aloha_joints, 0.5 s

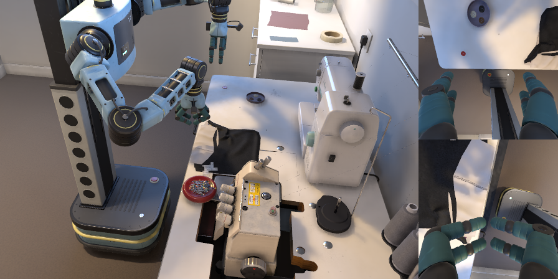R joints 50 46 -57 121 -110 104 52, 388 -156 74, -3 3 -100, -98 -22 2, 5, tips 19 -10 110, 19 11 109, -19 11 109, -19 -11 109. L joints 93 41 -77 107 -84 103 -24, 442 139 217, 0 0 -100, 0 -100 0, 112, tips 19 66 131, 19 -66 131, -19 -66 131, -19 66 131. Torso joints 622. Camera 571 -1220 839, -9 79 -61, 99 13 3
[1.615, 0.724, -1.348, 1.861, -1.467, 1.803, -0.418, 1.00, 0.019, 0.066, 0.131, 0.019, -0.066, 0.131, -0.019, -0.066, 0.131, -0.019, 0.066, 0.131, 0.871, 0.809, -0.996, 2.117, -1.922, 1.810, 0.908, 0.05, 0.019, -0.010, 0.110, 0.019, 0.011, 0.109, -0.019, 0.011, 0.109, -0.019, -0.011, 0.109, 0.622]

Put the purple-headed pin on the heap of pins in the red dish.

[1.614, 0.724, -1.348, 1.861, -1.467, 1.803, -0.418, 1.00, 0.019, 0.066, 0.131, 0.019, -0.066, 0.131, -0.019, -0.066, 0.131, -0.019, 0.066, 0.131, 0.940, 0.550, -1.154, 1.895, -2.017, 1.757, 0.568, 0.05, 0.019, -0.010, 0.110, 0.019, 0.011, 0.109, -0.019, 0.011, 0.109, -0.019, -0.010, 0.109, 0.622]
